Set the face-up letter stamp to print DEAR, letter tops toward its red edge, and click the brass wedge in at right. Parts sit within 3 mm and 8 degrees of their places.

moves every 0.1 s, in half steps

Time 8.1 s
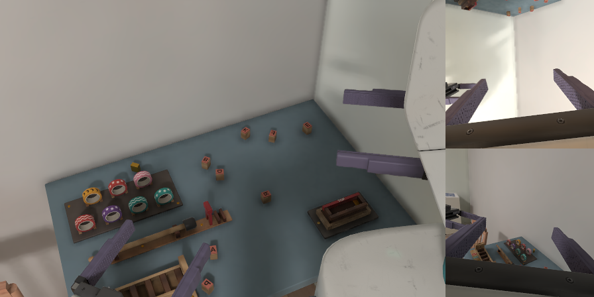C547 R541634387403507524524501597128e607698340 L473664358542507591410512541128e495694254

R500500500500500500460 L500500500500500500460
R489496498503500500460e504500502 L499502513498500501460
R471488494504500502460e512500506 L498508531494500505460
R449480488509500506500e498498501 L493514558489500508460
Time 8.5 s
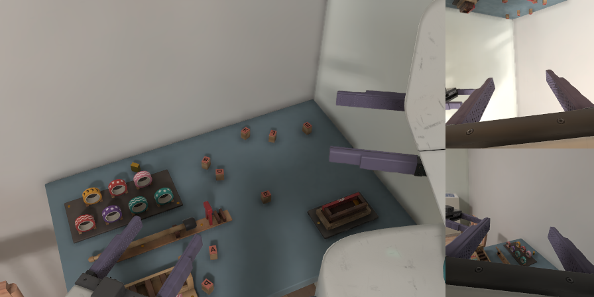C547 R536632386403505524524499597102e608698341 L472665363542511590409511541090e492694255

R426472477515498507460e493498500 L489522583483500510460
R411464464519498509460e488496501 L488528601478502514460
R410460452521496512460e492496506 L489530610477502517463
R417462444521496512460e483498500 L487530611477500517500
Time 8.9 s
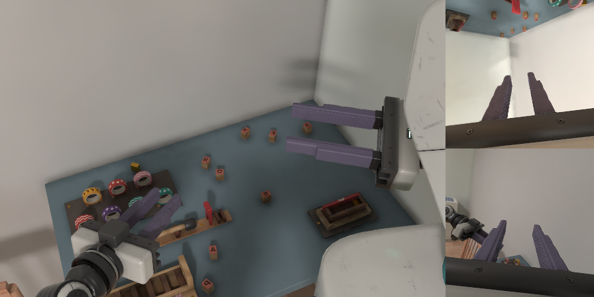C547 R517625377403495522522486596040e606697342 L470671386542529586409508541032e468692266

R427466442521496512481e486496501 L486532612475500516500
R444472447517496510500e494496505 L486534612475500516500
R464482462512496506500 L486534612477500517500
R482490476506496505500 L486534609479502515500e433442611
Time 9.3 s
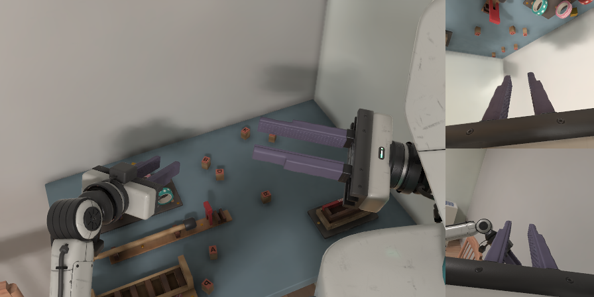C547 R507619367403487519521477595032e602696342 L467679411538549578409504542032e444681288

R493496490 L486534602478502514500e455448615
L485534598478500514500e478456615
L484534596479500515500e510482622
L486536595481502514500e537498627
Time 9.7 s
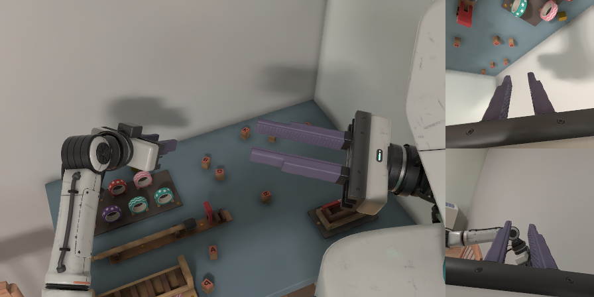C547 R506619366403486518521477595032e602696341 L464686432533565568410502543032e439673314

L489542600479504513500
L490548602478502514500
L490554594479502513500
L493554578484502512500
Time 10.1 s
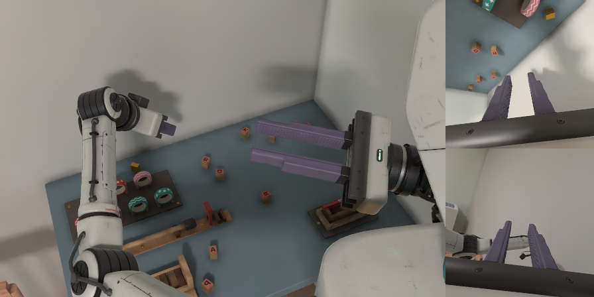C547 R506619366403486518521477595032e602696341 L461697453529578555411501545032e450667342

L497548550490502507500
L501538524496502505500
L501522512500500503500
hold
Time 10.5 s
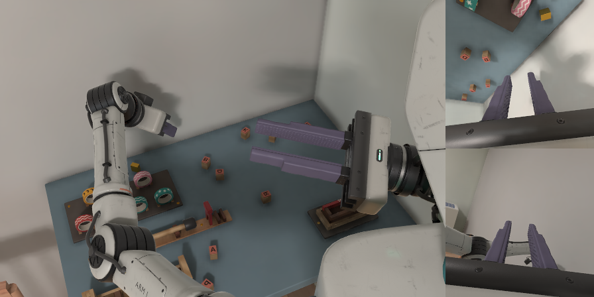C547 R506619366403486518521477595032e602696341 L460704458527581552411500546032e456663350

hold
hold
B500500499
B499500491
B498500478
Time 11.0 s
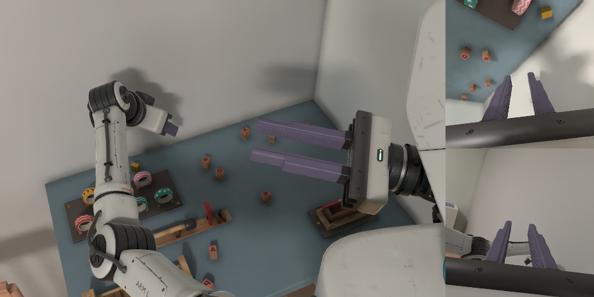C547 R507619367403486519522477595032e603696341 L462704459527581552411500546032e457664351

R503500500 B498500463
L506500501 B497500451
B496500441
B495500434
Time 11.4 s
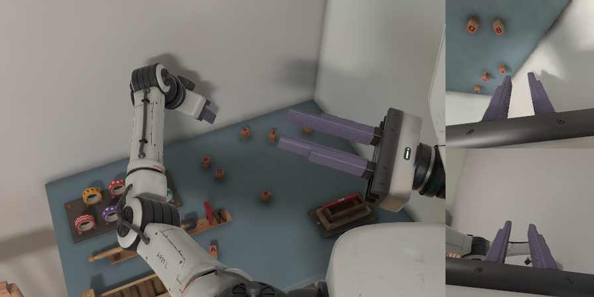C547 R519619373407486533535477591032e610696333 L488704471535581548419500559032e467664364

R502498499 L500498500 B495501430
B495501430
R500500500 L500500500 B495500433
B496500439
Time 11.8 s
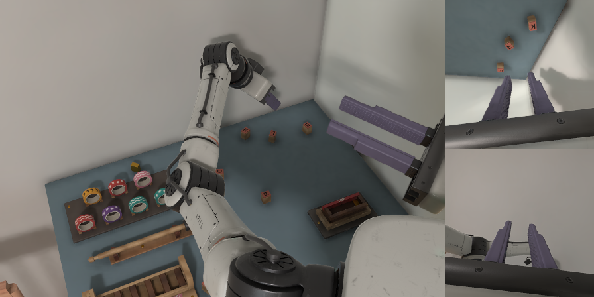C547 R538619378416486552554477581032e618696320 L528704480544581539433500575032e485664381

B496500447
B497500458
L497500500 B498500472
R498500501 L496500501 B499500487
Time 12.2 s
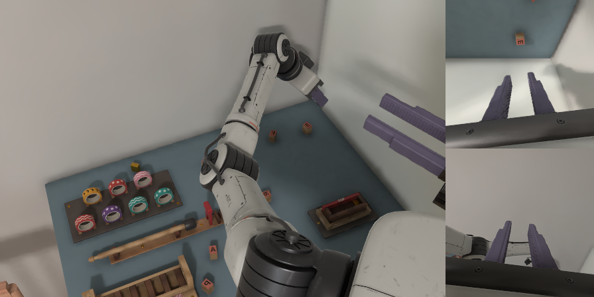C547 R550619379423486563564477573032e622696311 L554704481549581533444500583032e498664389

L494500502
R496500501
hold
hold
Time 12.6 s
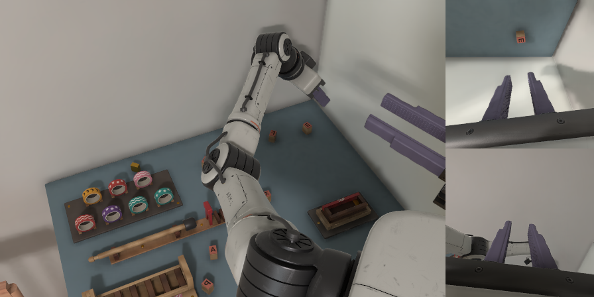C547 R550619379424486563564477573032e622696311 L554704482549581533444500583032e498664389

L492518503
L483540507500498500500
L482560509500496500500
L485568506
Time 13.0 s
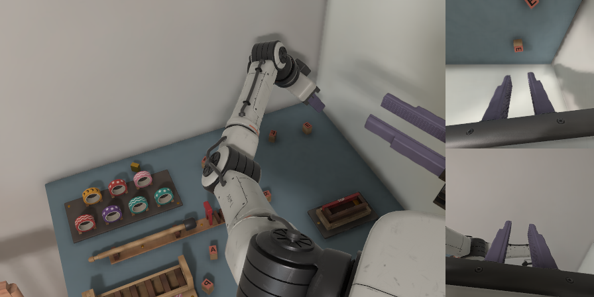C547 R550619379424486563564477573032e622696311 L552712483548581533443500582032e499666388

L491558504
L496540501
L500518500
L500504500
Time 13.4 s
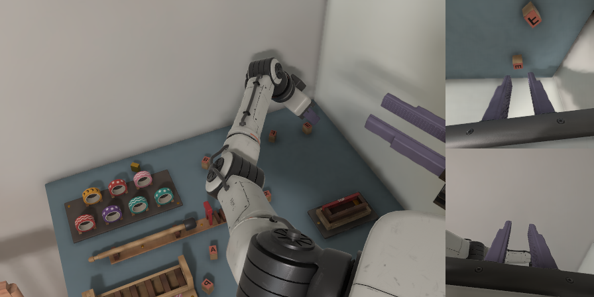C547 R550619379424486563564477573032e622696311 L550721483548581534443500582032e500668388

hold
hold
L497516500
L496530498500502500500
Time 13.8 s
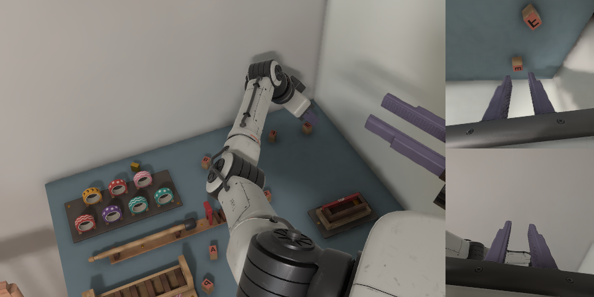C547 R550619379424486563564477573032e622696311 L550723483548581534443500582032e500668387

L498534497
L499530498500502500500
L500518500
hold
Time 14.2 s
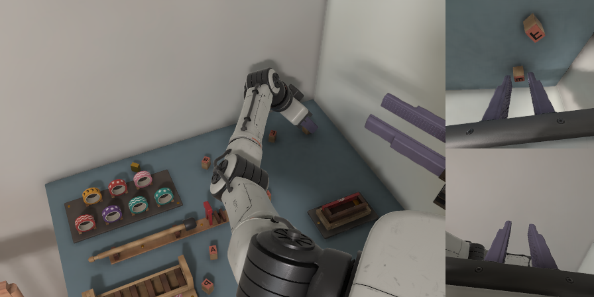C547 R550619379424486563564477573032e622696311 L550728483549581533444500583032e502669387

L500500500
L500500500498500501476
hold
L502500499500500500500
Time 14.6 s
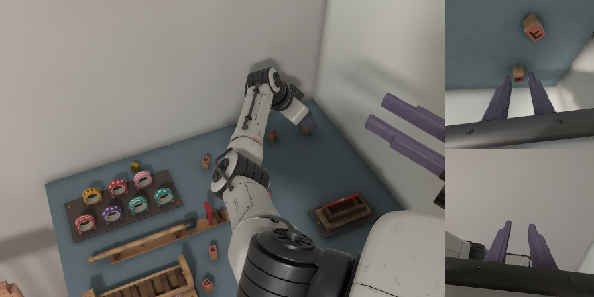C547 R550619379424486563564477573032e622696311 L550728483549581532444500583031e502668388

hold
hold
hold
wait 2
L498482497501504502500
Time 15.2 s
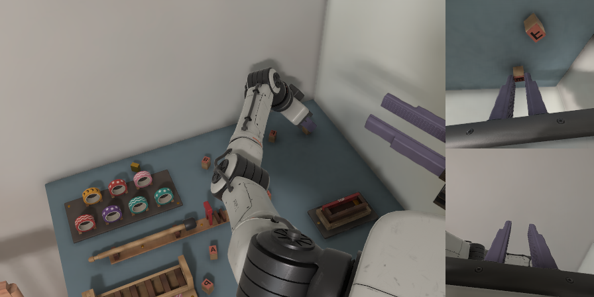C547 R550619379424486563564477573032e622696311 L550728483549581532445500583019e502669387

L496468488501510504500
L492474462497528512500
L486486433497550520500
L481494420497564520500
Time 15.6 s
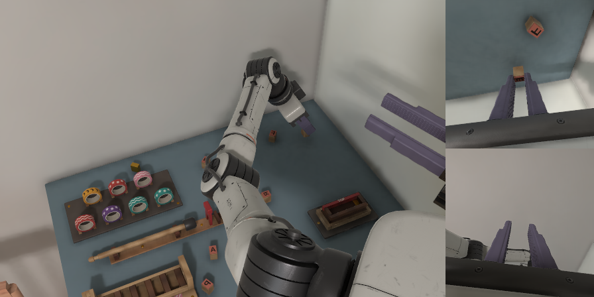C547 R550619379424486563564477573032e622696311 L548723472546586519469495595019e498668387

L479498414493568518500
L480498413492570513500
L479500411492572509500
L479500411490574503500e492486503
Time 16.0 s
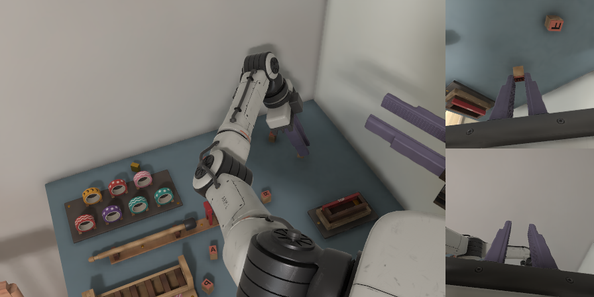C547 R550619379424486563564477573032e622696311 L543723453541591491523500597019e495666387

L479500411490574497500
L479500411488572491500
L479504411486570488500
L481506420487564485500
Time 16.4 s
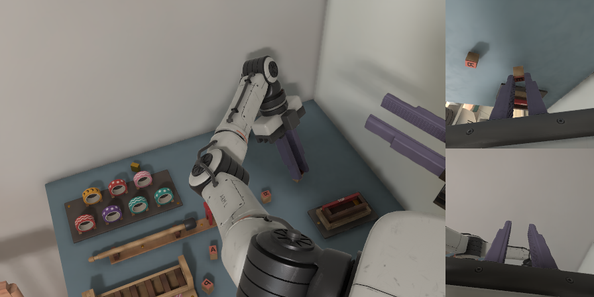C547 R550619379424486563564477573032e622696311 L538723434535586463570503572019e493665387

L485508432488554484500
L490514456492534489500
L495520476495516494500
L498522491498506497500
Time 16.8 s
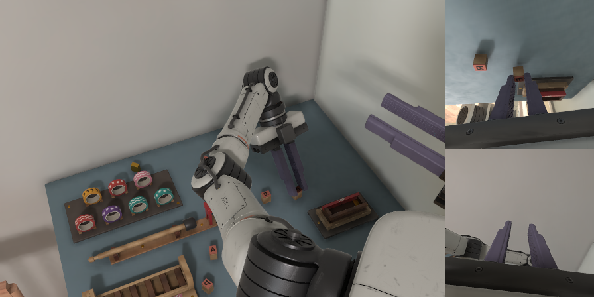C547 R550619379424486563564477573032e622696311 L537727425532581451584500554019e494667387

L499518498500502500513
hold
hold
hold
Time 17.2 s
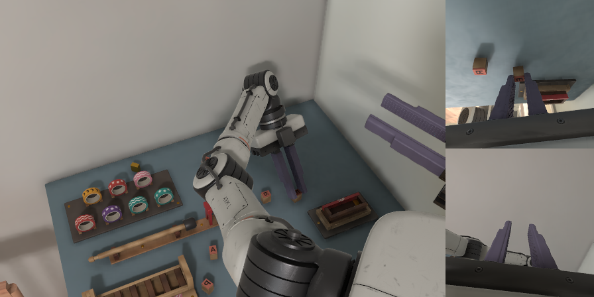C547 R550619379424486563564477573032e622696311 L537728425531581451584500554029e495667387

hold
hold
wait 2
L500482500
L498464501504500502500e478488501
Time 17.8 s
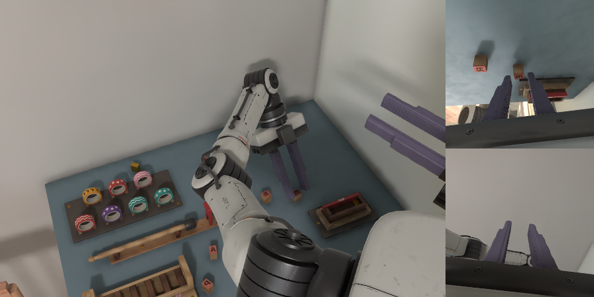C547 R550619379424486563564477573032e622696311 L537726425531582451584500554032e494667387

L491462504518502507500e444480492
L481468501532504513500e419478481
L473476500541504519500e414480471
L470484503552506524500
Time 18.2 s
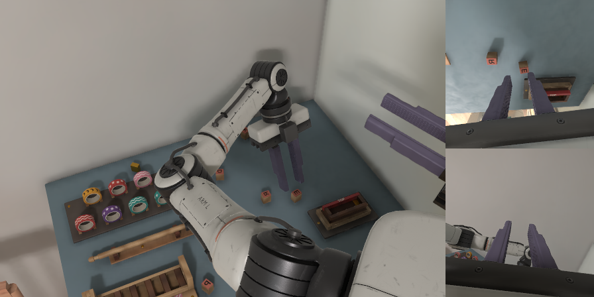C547 R550619379424486563564477573032e622696311 L532719426519595475586497551032e479663383

L468490504557508527500
L465492503559508529500
L464494504560508531500
L465494506561508532500
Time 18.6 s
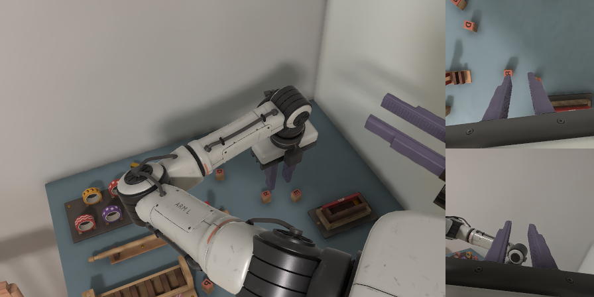C547 R550619379424486563564477573032e622696311 L523718427495598520590496544032e464659375

L468496504558508532500
L470502503551506529500
L475508503539504523500
L487516502522504513500
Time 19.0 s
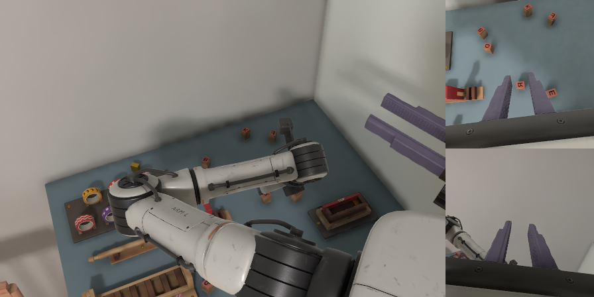C547 R550619379424486563564477573032e622696311 L518719427478582553592499539032e460659370

L497520502509502506500
hold
L500502500
hold
hold
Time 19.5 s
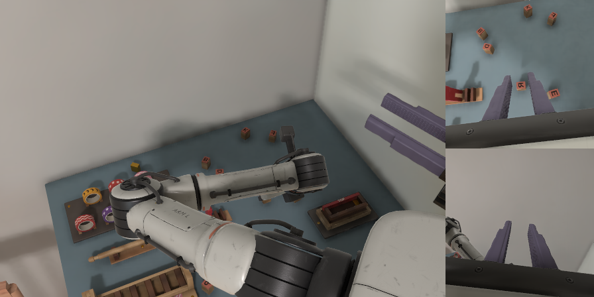C547 R550619379424486563564477573032e622696311 L517721428477581555592500539032e461661370

L500516500
L500532500500502500500
L500536500
L500530500
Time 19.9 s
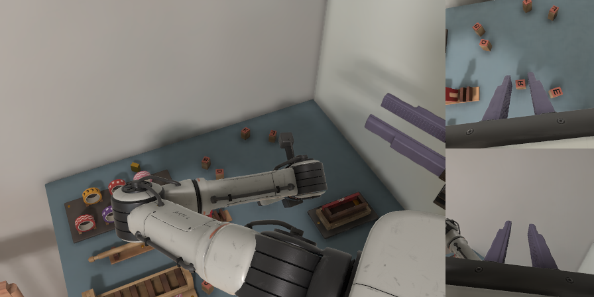C547 R550619379424486563564477573032e622696311 L517727428478581555592500538032e461663369

L502518499
hold
hold
L498498501500500500476
hold
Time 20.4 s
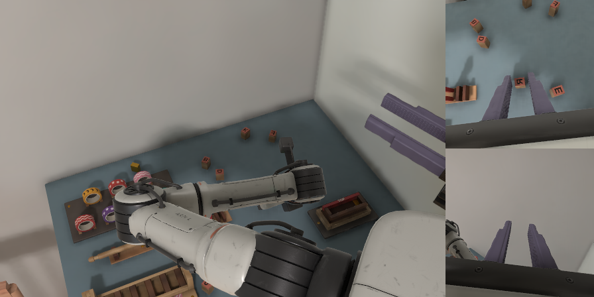C547 R550619379424486563564477573032e622696311 L517729428478581555593500538032e461664369

hold
L500500500
hold
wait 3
L502478499
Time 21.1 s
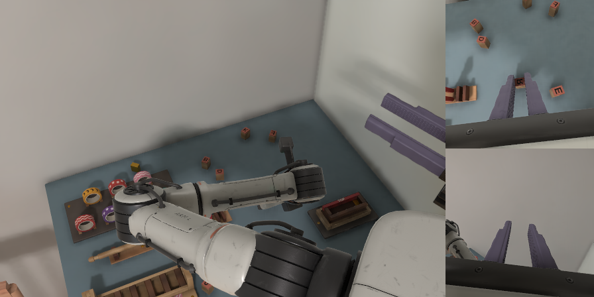C547 R550619379424486563564477573032e622696311 L517729428478581555593500538019e461664369

L506454498497506500500
L520440493488524501500
L537438486482542503500
L552448479481558501500
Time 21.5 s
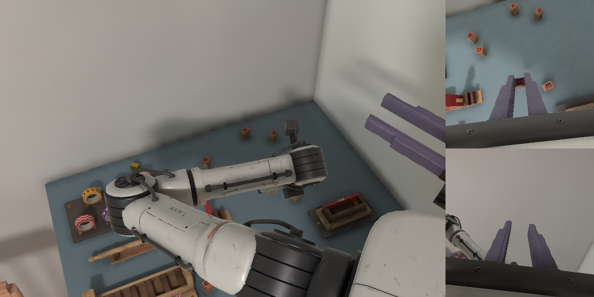C547 R550619379424486563564477573032e622696311 L522717426487585552598503521019e459657370

L559462476480568500500
L561474475483572497500
L562482477489572496500
L561488475495574494500
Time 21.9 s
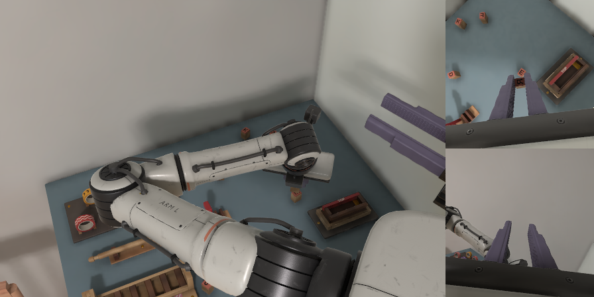C547 R550619379424486563564477573032e622696311 L535710421513590541595501468019e455650369

L561490475500574490500
L561492475506574488500
L561496475511572484500
L556502478514564485500
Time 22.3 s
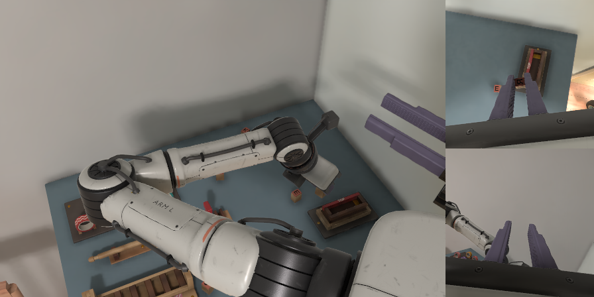C547 R550619379424486563564477573032e622696311 L549709415541586529563496422019e452646367

L549508482515556487500
L531520487511536492500e500502500
L512532493506516495500
L503534498
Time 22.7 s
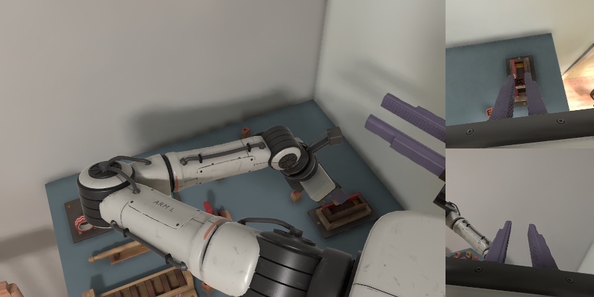C547 R550619379424486563564477573032e622696311 L556713412555581522538500407019e452647366

L500532497
L500520500
hold
hold
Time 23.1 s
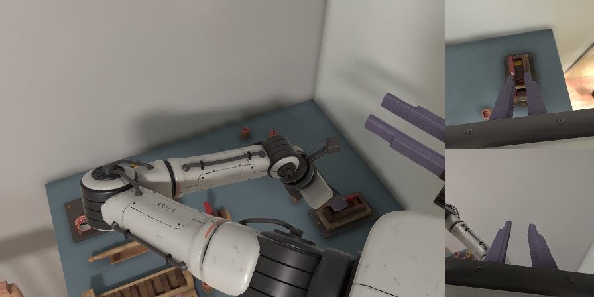C547 R550619379424486563564477573032e622696311 L556717412555581522538500407019e452649366

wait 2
L497502500
L497506500
L497508500499500498500
L500508500
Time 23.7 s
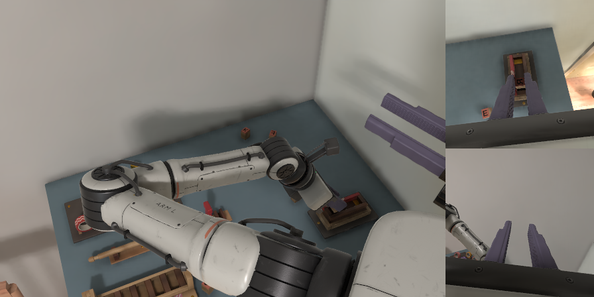C547 R550619379424486563564477573032e622696311 L556718412555580522538500407019e452649366

L500508500
L500508500
L497508500
L497508500
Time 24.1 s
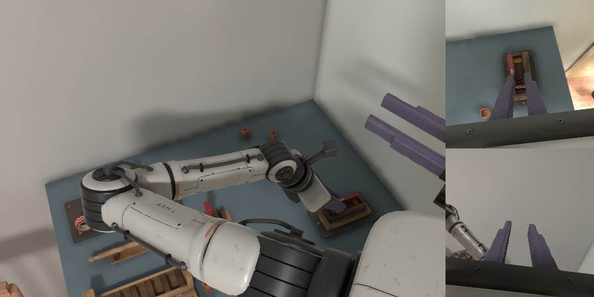C547 R550619379424486563564477573032e622696311 L556720412555580522538499407019e452649366

L497508500
L499508498500500500513
hold
hold
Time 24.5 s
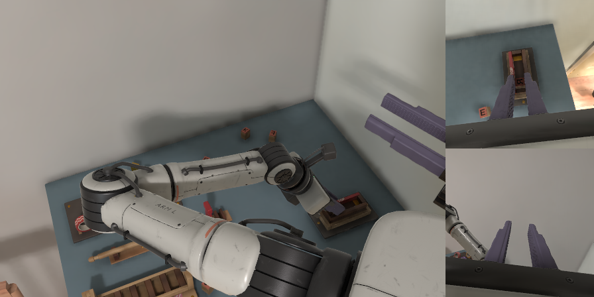C547 R550619379424486563564477573032e622696311 L555721412555580522538500407019e452649366

hold
hold
hold
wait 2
L498482501
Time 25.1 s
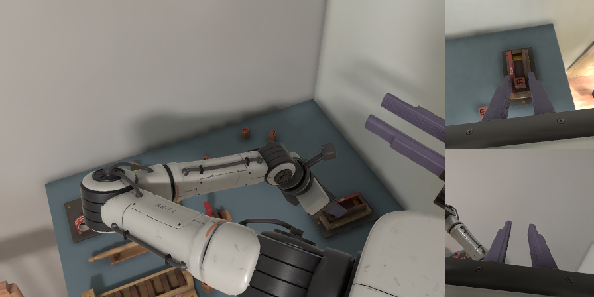C547 R550619379424486563564477573032e622696311 L555721412555580522538500407032e452649366

L492466499
L463468487501504502500
L431480477500510503500
L407490469498512501500
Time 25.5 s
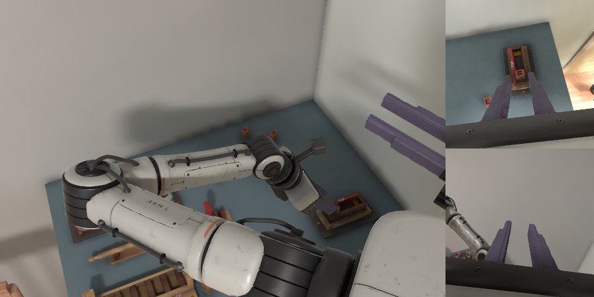C547 R550619379424486563564477573032e622696311 L547715409555581520535500406032e447639361

L397494464498512501500
L394498464500514503500
L395500466500514503500
L393500467500514503500
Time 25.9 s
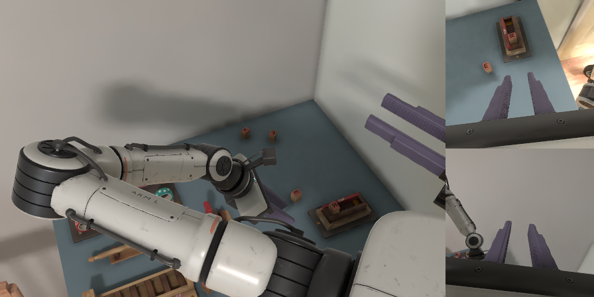C547 R550619379424486563564477573032e622696311 L524715401555582515526500403032e442616349

L393502467498514501500
L395506466498514501500
L398510466498514501500
L411514471498512501500
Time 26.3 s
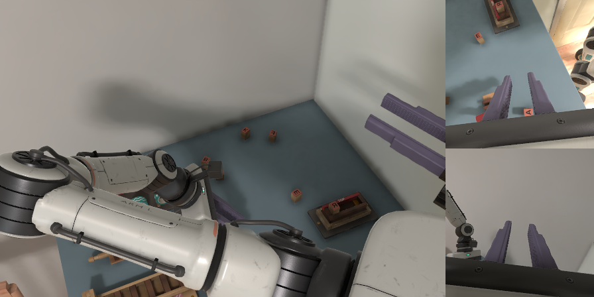C547 R550619379424486563564477573032e622696311 L500716394556583509516500401032e439610337

L431518477501510502500
L459524485501508502500
L484526495
L497518500
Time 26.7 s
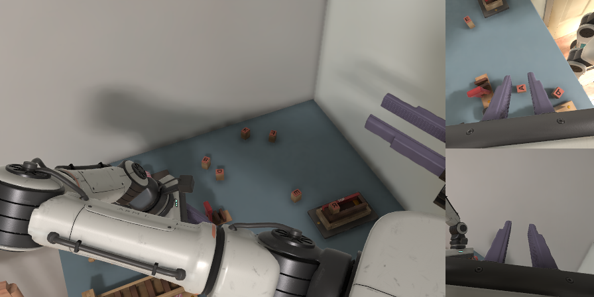C547 R550619379424486563564477573032e622696311 L490721390556583506511500401032e439611335

hold
hold
hold
L500516500
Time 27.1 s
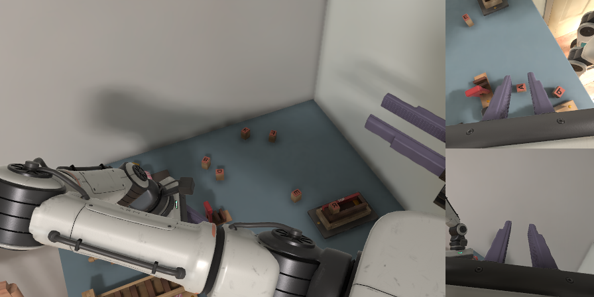C547 R550619379424486563564477573032e622696311 L490721390556583506511500401032e439612335

L500532500500498500500
L501534502
L500528503
L500518500
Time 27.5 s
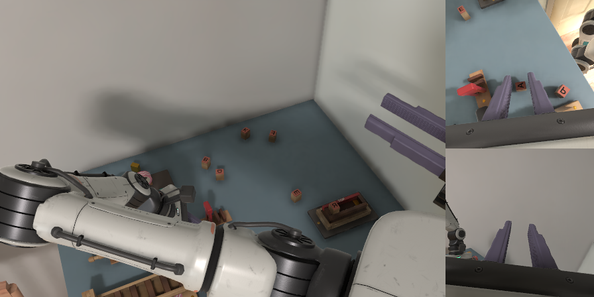C547 R550619379424486563564477573032e622696311 L490728390556583507512500401032e438616338

L500506500
hold
L499500498498500501476
L499500498
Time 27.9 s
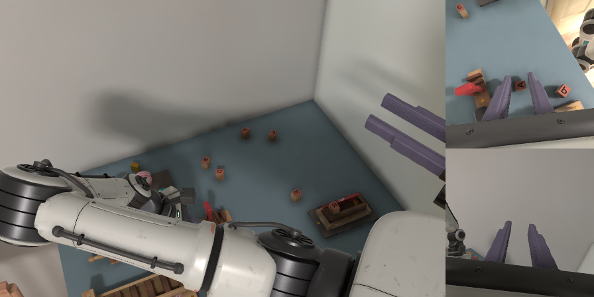C547 R550619379424486563564477573032e622696311 L490729390555583506512500401032e438616339

L500500500500500500500
hold
hold
hold
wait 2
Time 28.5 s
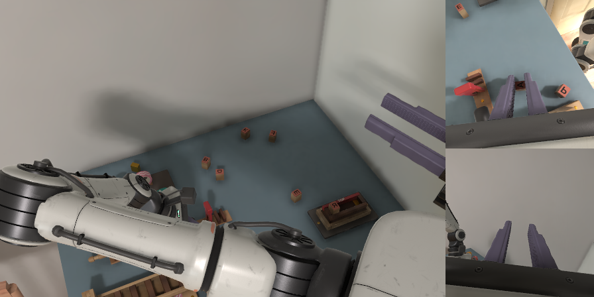C547 R550619379424486563564477573032e622696311 L490729390555583506512500401019e438616339

L500480500
L505458504
L529442509500496500500
L555434517500494500500
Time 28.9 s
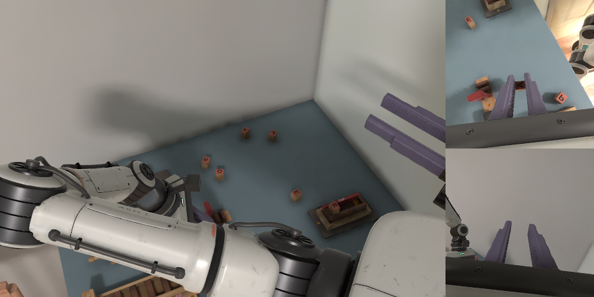C547 R550619379424486563564477573032e622696311 L494719392555583508514500401019e439612336

L581442525500492500500
L598456532499490498500
L606468536499488498500
L608476535500488500500
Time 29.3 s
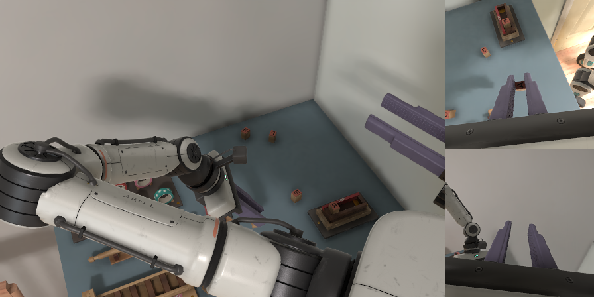C547 R550619379424486563565477573032e622696311 L516710399554584511521500402019e441610342

L611482535500488500500
L612488534500488497500
L612492537500486497500
L608494539502486499500
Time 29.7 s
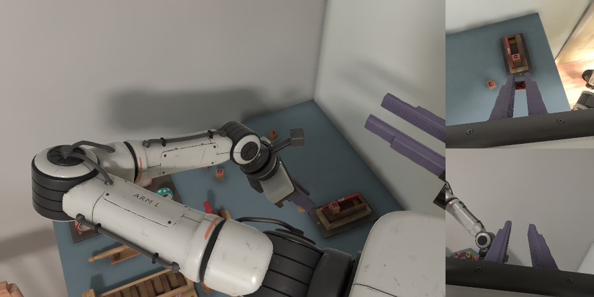C547 R550619379424486563564477573032e622696311 L540708407553583515529499404019e443626356

L604498540503486500500
L599502536502486499500e563624558
L579510526502490499500e562586547
L552518516502494499500
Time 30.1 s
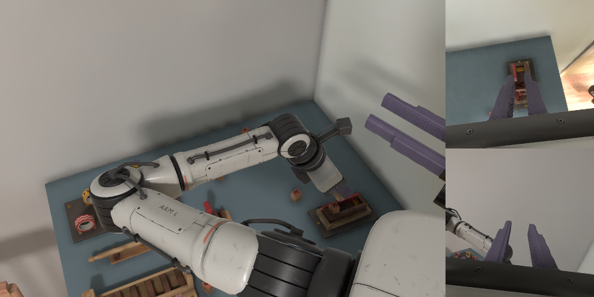C547 R550619379424486563565477573032e622696311 L560709414552583520537500407019e455653368

L525528507
L507534502
L500534500500500500500
L500530500
